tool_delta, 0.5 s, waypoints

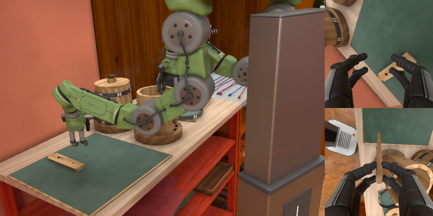R 3 394 1269, -18 98 4, -84 -17 52, 6, tips 19 -9 146, 18 12 146, -18 11 145, -18 -11 145. L -346 518 1154, -3 86 51, 0 51 -86, 52, tips 19 34 146, 18 -34 146, -18 -34 146, -18 34 146. Base. Camera 643, -2 34 94, 100 5 0

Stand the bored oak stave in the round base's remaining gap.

R384501493504453436494t500525486i500466480m500466479r500533480 L446527527456514553499t500500500i500500500m500500500r500500500 B500501500
